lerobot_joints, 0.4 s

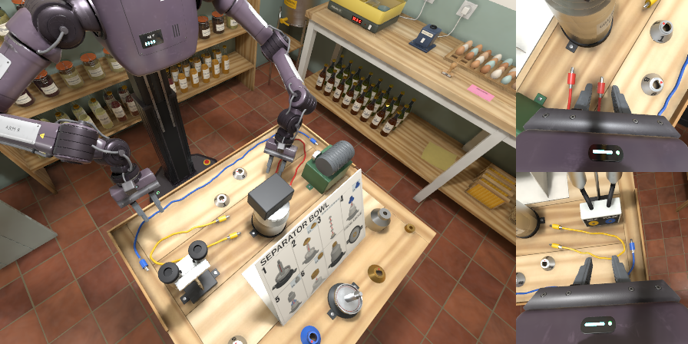R joints 5 64 -15 123 -68 -42 -65, 453 -293 174, 47 0 -88, -4 -100 -2, 36. L joints 34 36 -44 81 -65 -24 -140, 532 138 67, 19 -38 -90, -90 -44 0, 36. Torso joints 868. Base. Camera 852 -305 867, -37 41 -83, 67 74 7
{"right_j1.pos": 5.1, "right_j2.pos": 63.6, "right_j3.pos": -15.2, "right_j4.pos": 123.2, "right_j5.pos": -68.3, "right_j6.pos": -42.1, "right_j7.pos": -64.7, "right_grip.pos": 33, "left_j1.pos": 34.4, "left_j2.pos": 36.3, "left_j3.pos": -43.7, "left_j4.pos": 81.4, "left_j5.pos": -65.5, "left_j6.pos": -24.1, "left_j7.pos": -140.4, "left_grip.pos": 33, "t1.pos": 868.5, "forward.pos": 0.0, "left.pos": 0.0, "turn_left.pos": 0.0}

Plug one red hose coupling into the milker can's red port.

{"right_j1.pos": 5.6, "right_j2.pos": 59.2, "right_j3.pos": -21.7, "right_j4.pos": 117.9, "right_j5.pos": -64.1, "right_j6.pos": -50.1, "right_j7.pos": -67.7, "right_grip.pos": 33, "left_j1.pos": 34.6, "left_j2.pos": 35.7, "left_j3.pos": -44.5, "left_j4.pos": 79.5, "left_j5.pos": -64.9, "left_j6.pos": -23.6, "left_j7.pos": -142.1, "left_grip.pos": 33, "t1.pos": 868.5, "forward.pos": 0.0, "left.pos": 0.0, "turn_left.pos": 0.0}
